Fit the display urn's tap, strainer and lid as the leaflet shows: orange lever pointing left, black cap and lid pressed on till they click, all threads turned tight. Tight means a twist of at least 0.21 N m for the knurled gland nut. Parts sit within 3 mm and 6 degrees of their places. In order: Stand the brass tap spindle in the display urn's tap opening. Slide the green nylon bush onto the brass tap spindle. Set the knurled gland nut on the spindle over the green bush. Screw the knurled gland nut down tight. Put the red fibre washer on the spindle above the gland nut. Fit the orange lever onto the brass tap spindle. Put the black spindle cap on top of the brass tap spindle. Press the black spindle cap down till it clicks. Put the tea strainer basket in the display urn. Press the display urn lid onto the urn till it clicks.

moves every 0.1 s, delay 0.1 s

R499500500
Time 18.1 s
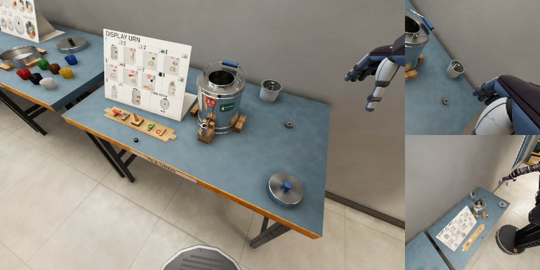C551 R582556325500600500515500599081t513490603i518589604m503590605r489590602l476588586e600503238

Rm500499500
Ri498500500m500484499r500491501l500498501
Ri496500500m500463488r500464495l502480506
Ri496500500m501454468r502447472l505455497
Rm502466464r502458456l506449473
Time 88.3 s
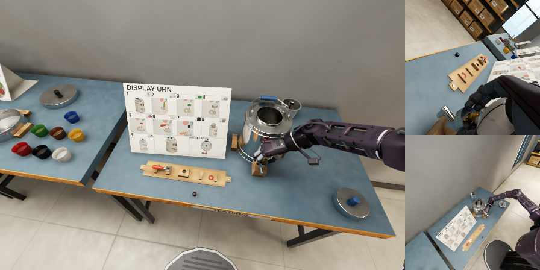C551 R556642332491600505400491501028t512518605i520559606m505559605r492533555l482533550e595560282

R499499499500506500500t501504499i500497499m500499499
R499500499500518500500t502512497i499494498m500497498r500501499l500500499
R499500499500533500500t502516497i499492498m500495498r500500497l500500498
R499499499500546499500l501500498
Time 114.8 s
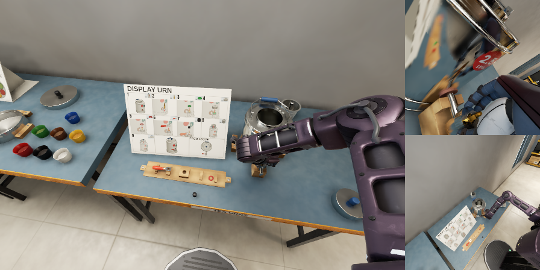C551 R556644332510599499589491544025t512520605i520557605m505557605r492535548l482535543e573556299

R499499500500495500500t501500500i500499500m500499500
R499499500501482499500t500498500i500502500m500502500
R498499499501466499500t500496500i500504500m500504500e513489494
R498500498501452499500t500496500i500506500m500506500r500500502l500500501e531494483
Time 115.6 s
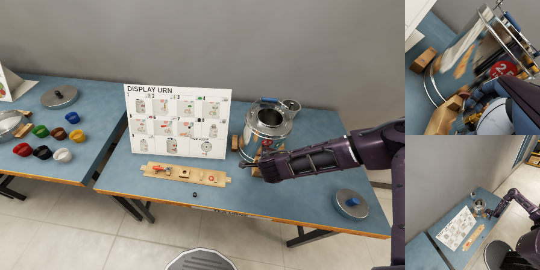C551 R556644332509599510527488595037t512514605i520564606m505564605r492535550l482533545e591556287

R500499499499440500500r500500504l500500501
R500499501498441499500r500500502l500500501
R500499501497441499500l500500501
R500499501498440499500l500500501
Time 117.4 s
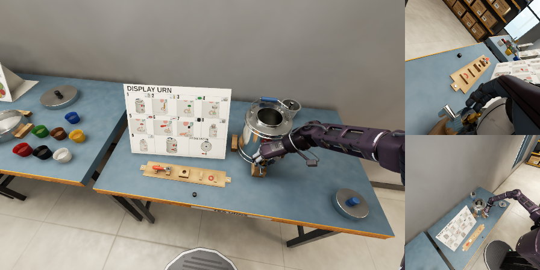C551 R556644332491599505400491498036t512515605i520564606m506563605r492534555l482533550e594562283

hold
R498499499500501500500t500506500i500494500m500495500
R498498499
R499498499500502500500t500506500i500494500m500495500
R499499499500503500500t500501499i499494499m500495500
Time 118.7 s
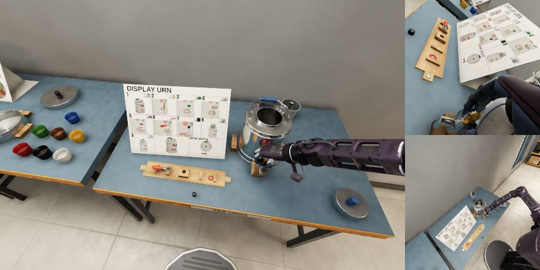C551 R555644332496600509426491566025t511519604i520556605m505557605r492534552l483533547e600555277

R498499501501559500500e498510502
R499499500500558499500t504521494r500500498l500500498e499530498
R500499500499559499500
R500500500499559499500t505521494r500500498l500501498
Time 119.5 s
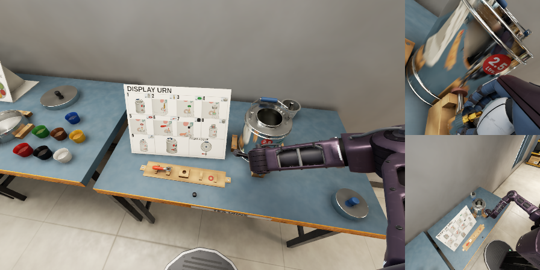C551 R556645332509600502571493570025t512521604i521557606m505558605r492534548l482534543e586563289

R499498500501527499500
R499499500500511500500
R500499499r499501499
Re496498502
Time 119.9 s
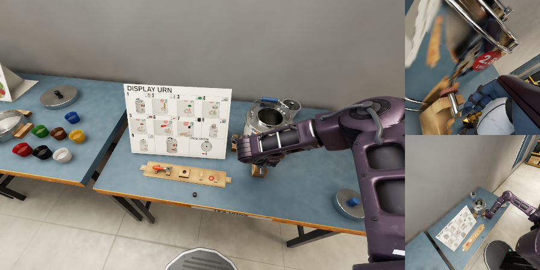C551 R556644332510600499589491544025t513520605i521557606m505558605r492534548l482535543e574556298

hold
hold
hold
R499499500500498500500t501510498i499495499m500496499
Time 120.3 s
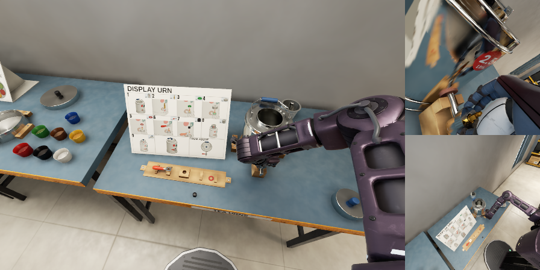C551 R556645332510599499589491544025t513520605i520557606m505558605r491535547l482535543e573556299

R499499500500494499500t500501500i500500501m500500501
R499499499500481499500t500498500i500502500m500502500
R499499499501467499500t500496500i500504500m500504500
R499500498502453499500t500495499i500507499m500506499r500500501l500500501e532497482
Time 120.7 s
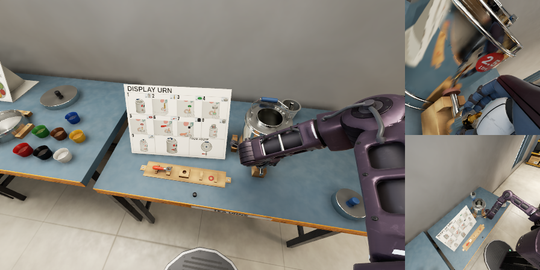C551 R557644332511599501580491559029t513517605i520559606m505559606r491535547l482535543e574555298

R499500497503445499500i500505499m500504499r500499505l501498502e549510467
R499500497503441499500t499499500m500502500r500499504l500498504e558516454
R500499499504441499500l500499503
R500498499502441500500t500501500i499500500r500500502
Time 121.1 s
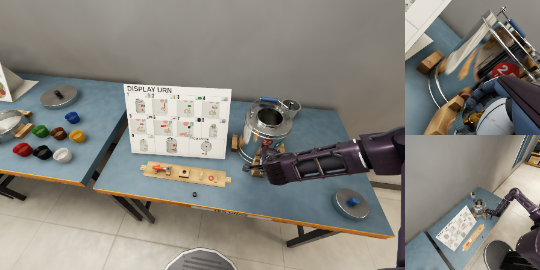C551 R556645332507599512517487598038t513514604i520564605m505564605r491534551l482533546e591556287

R499499500498439500500t500501500l500501503
R499499500497440499500i500499500r500500502
R500500500497441498500r500500502l500500501
R501500499498441498500l500500501
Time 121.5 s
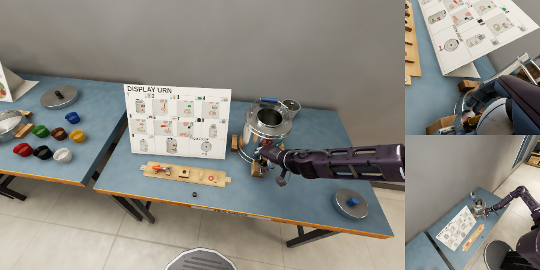C551 R555644332498599512438489578037t513514604i520564605m505564605r491534553l482534549e601554277

R501500499498442499500t500501500r500500502
R501499500499448499500
R500499500499456500500l501499500
R498499499499474501500
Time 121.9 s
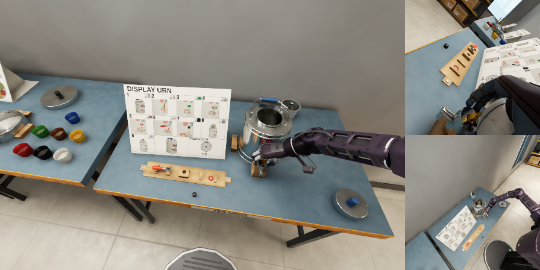C551 R556644332493599507401492513036t513515604i520564605m505564605r491534555l481534549e598560279

R498499498l501499500
R499499498500499500500l500500501
hold
hold
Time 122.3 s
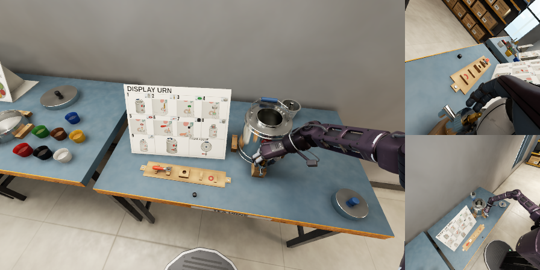C551 R556644332491599505400491497036t513515604i520564605m505564605r491534555l482533550e594563282

R499499499500502499500t500505500i500496500m500495500
R499499499500503499500
R499499499500503500500t500505500i500496500m500495500
R498500499500503500500t500499500i500496500m500495500
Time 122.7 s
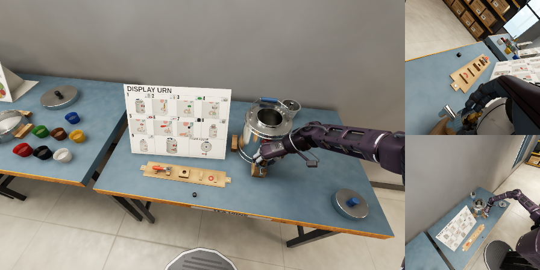C551 R556644332492600505400492500029t513518605i520560605m505560605r491534555l482533550e595562282

R498500499500503500500i500496500m500495500
R499499499500506500500i500496501m500500499
R499499500501519500500
R499500499501533500500t501509499i499498500m500496499l500500499
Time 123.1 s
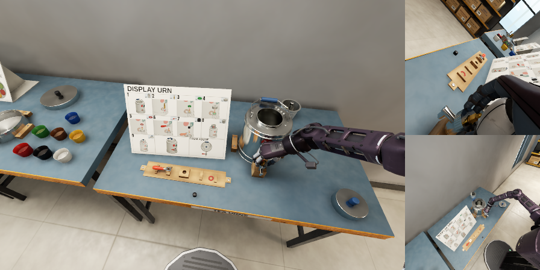C551 R556644332492600506401492508029t512516605i521557606m505558605r491534555l482533550e596562281

R499500499500546500500t501514497i499496498m500492498r500500497l501500498
R498499499500554500500t501509498i499497498m500495499
R497498500501557500500t502509498i499496498m500494498l501500498
R497498501501558500500t503511498i499495499m500493498r500500498l500500498e493486510
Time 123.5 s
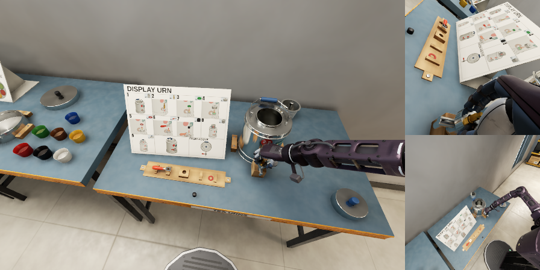C551 R556645332497600509426491567026t511518604i520557605m505557605r492534553l482533548e600555277

R499499501501559500500t503514498i499495499m500493498r500500498e496510504
R500499499500559499500t503517497i499495499r500500498l500500498e498527500
R500499499499558499500t504519495i499494498m499493497r500500498
R499500499499558499500m499491496r500500498l501501498
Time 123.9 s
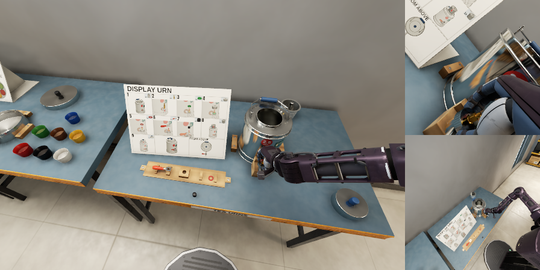C551 R556645332505599509500491600025t512519605i520557605m506557606r492534551l482533546e599557279

R498500500500558500500t502517495i499491497r500500498e469519527
R497501499500557500500r500501498l500501498e450493543
R498500500500552499500e442474546
R499498500500543498500e448475535
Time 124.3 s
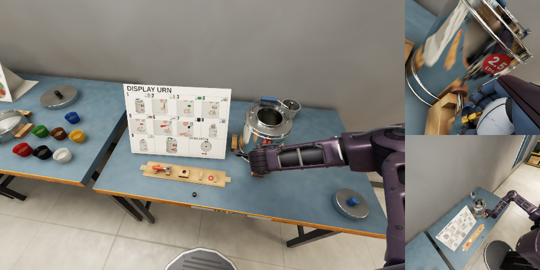C551 R556645332509600502571492570025t513520604i520557605m505557605r492534548l482534544e586562290

R499498500500526499500e471486517
Rt501516496r500501499l500501499
R499499499500502500500
hold
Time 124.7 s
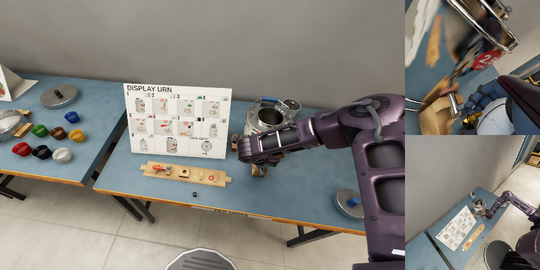C551 R557644332510599499589491544025t513519604i520557605m505556605r492535547l482535543e573555299

hold
R498499500500498499500t500509498i499496499m500495498
R499499499500495499500t501500500i500500501m500499500
R499499499501482499500t500498500i500502500m500502500
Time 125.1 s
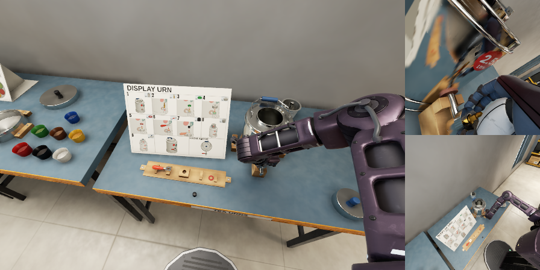C551 R556644332511599499589491546026t512518604i520557605m505557605r492535547l482535542e573555299

R499499499501466499500t500496500i500504500m500504500
R499499498501453499500m500504500e532496482
R498500497502445499500e550508467
R499500498503441499500i500502500m500503500r500500502l500500502e558514455
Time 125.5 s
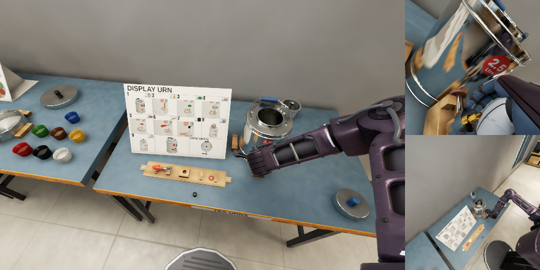C551 R557644332511599506556489582034t513515604i520561605m505561605r492535547l482535542e579553295

R500500499504440499500t500501500i500502500r500499503l501498504
R500498500502441500500r500497504l500499503
R499499500498440500500r500499505l500498504
R500499500497440499500l500500503
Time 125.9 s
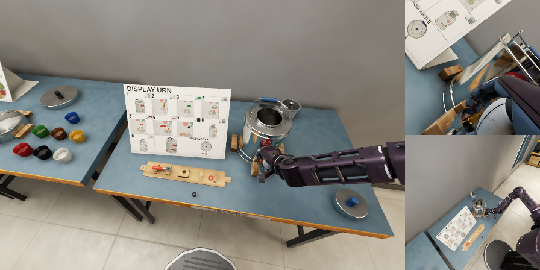C551 R555644332502599515476486596035t513515604i520563605m505563605r492533551l482534546e597555280

R501500499497440498500r500501503l500500501
R502500499498441498500l500500501
R502500500498442498500
R501499500499448499500l501499502
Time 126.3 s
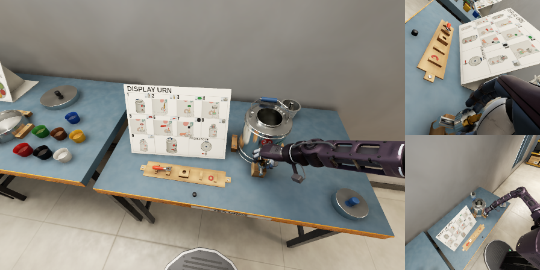C551 R556645332495599510412491547035t513515604i520563605m505563605r492534555l482533548e601556276

R499499500499457500500r500500501
R498499499499475500500
R499499499500490500500
hold
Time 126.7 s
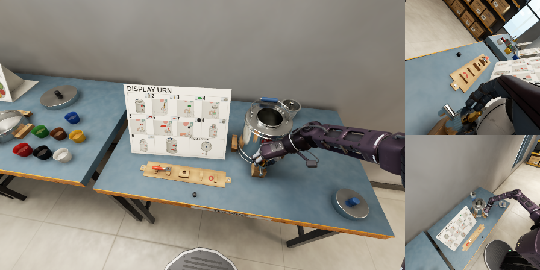C551 R556645332492600505400492498035t513515604i520563605m505563605r492534555l482533550e595563281

hold
hold
R498499499499501500500t500505500i500495500m501495500
R498499499499502500500
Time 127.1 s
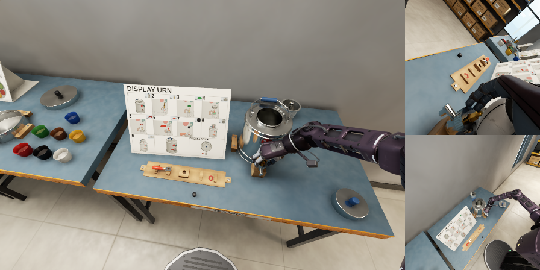C551 R556644332491599505400491498035t513515604i520563605m505563605r492534556l482533550e595563282

R498499499500503500500i500495500m500495500
R498499499500503500500t500499500i500495500m500495500
R498499499500504500500i500495500m500497500
R499500499500506500500t500508499i499498500m500497499
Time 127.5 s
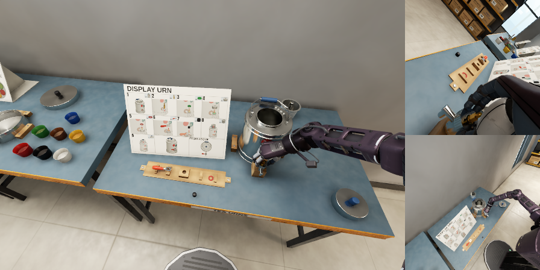C551 R556644332491600505400491502028t513516605i521557606m505557606r492534556l482533550e595562282

R500500499500515500500t502522495i498494498m499493497r500500498l500500498
R500500499500526500500t504533488i498488495m499488494
R498499499500537500500t504533487i498485494m499486493r500500497
R497499499500542500500i498483494m500484493l501500498
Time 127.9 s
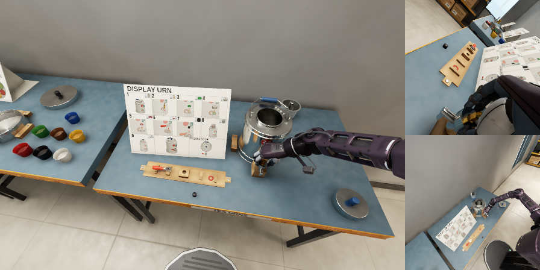C551 R556645332493600507404491528024t512520604i520557605m505557605r492534554l482533548e598561278

R497499500500545500500r500500498
R497499500501545500500r500500498l501500498
R498499500501541500500t506532487r500500498l500500498e493484510
R499499500500533499500e496496505
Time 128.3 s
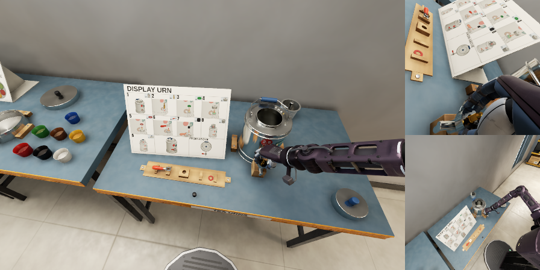C551 R556645332498599510439491579024t510520604i521555605m506557605r492534551l483533546e600553278

R500499500500520499500t508532487i497485495r499500498l500500498
R500499499
hold
Rt509532487m498483493r500501498l500501499
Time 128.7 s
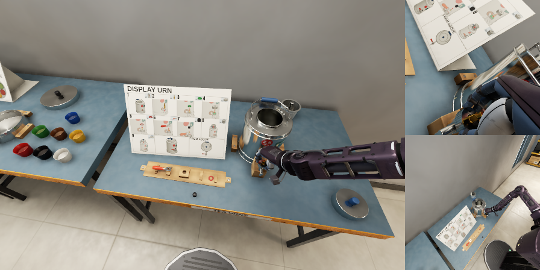C551 R556645332501600510459492591024t510520604i521556605m506557605r492534549l482533544e599552279

hold
R499499500500507500500
R498499500500519500500e501511498
R498499500500529500500e503519495
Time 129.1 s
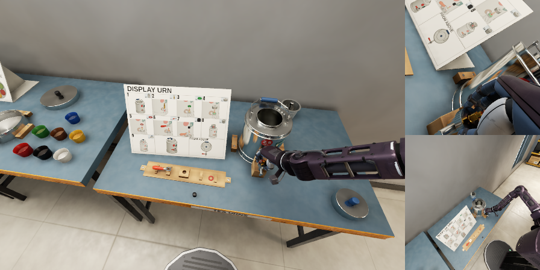C551 R556645332502600510465491593023t511520604i521556605m504556605r492535548l482534543e599552279

R499499500500532500500e502527494
R499499500500526499500t511532487i496483494r500501499l500501500e501524495
R499499499500514499500
hold
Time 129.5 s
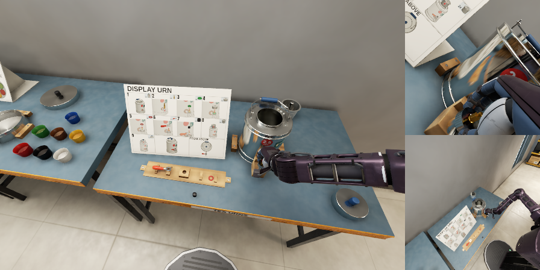C551 R556645332505600508502492600023t510520604i521555605m504557605r492535547l482534543e600561277

hold
R500499499501513500500e498510500
R500499500501526500500
R499499500500533500500
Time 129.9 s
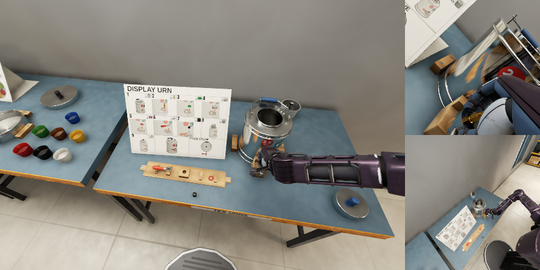C551 R556645332506599508514491599023t510520604i521556605m504557605r492535547l482535543e599563277

R499499500500531500500t512532486r500501500e483509516
R498499500500520500500
hold
R497499500t515532486i497482493m501488494
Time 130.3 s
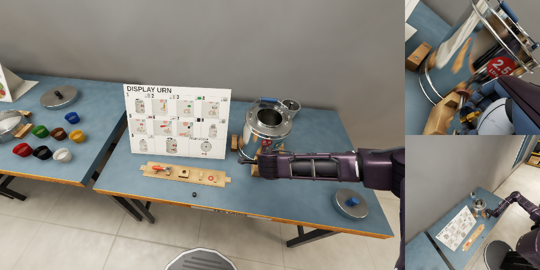C551 R556645332508600505546492588022t508521604i521556605m504554605r492536547l482535543e594568282

hold
hold
R494499501500514500500t513531487i496480493e486495515
R493499502500529500500e466478535
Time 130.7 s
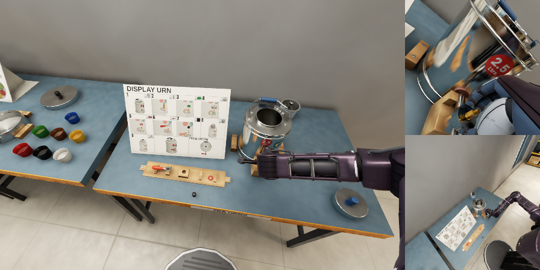C551 R557645332509600504548492587021t510522604i521557605m506553604r492536547l482535543e593568282

R494499503500538500500e450466545
R495498503500541499500t516530487m499488495e446467540
R494497504501533499500t508528488i499483494e458481526
R494497505501518500500e479491512
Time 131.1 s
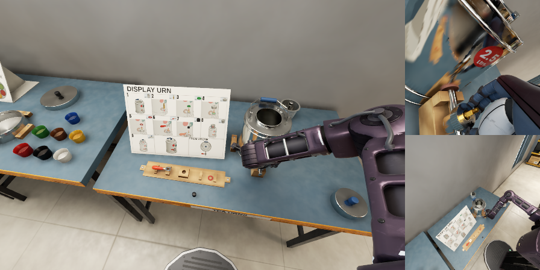C551 R557645331511599499585492552014t507526603i518556605m505549602r492536547l482535543e577558297

hold
Rt512522491
hold
Rt512522492i498483495m500491497
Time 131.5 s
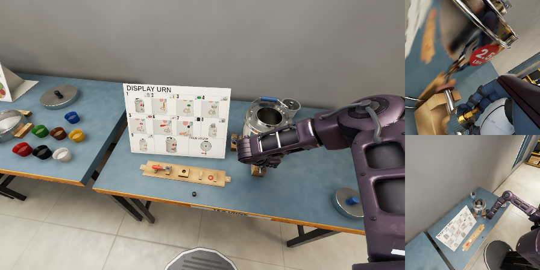C551 R557644331511599498590491543009t503531601i520556605m505549603r492536547l482535543e572555299

R494497506t511511497i499491497m500499499r500499501l500500501
R494496506t508492503i499504500m500511502r500499503l500499502
Rt506480503i500512500m500518502r500498507l501498506
R495495505t508479503i500512500m500518502r500499504l500499504
R497489502t510484501i500509500m500512501e499488501
